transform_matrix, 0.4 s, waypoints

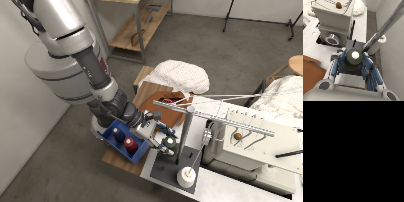R 616 -233 239, 71 -2 -70, -3 -100 0, 53. Camera 667 -420 810, -26 50 -83, 93 36 -8
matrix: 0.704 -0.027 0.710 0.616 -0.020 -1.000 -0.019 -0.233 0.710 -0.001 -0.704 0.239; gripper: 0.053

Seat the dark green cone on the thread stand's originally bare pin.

matrix: 0.708 -0.027 0.706 0.615 -0.022 -1.000 -0.017 -0.232 0.706 -0.004 -0.708 0.237; gripper: 0.066
